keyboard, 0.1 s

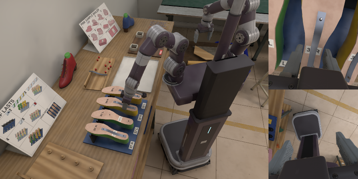R 454 836 1205, 0 100 0, 97 0 25, 94. L -96 972 736, -24 97 7, 27 0 96, 45. Base. Camera 1946, -3 75 66, 100 4 0

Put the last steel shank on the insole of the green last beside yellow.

L> a3 r13 w7 q1
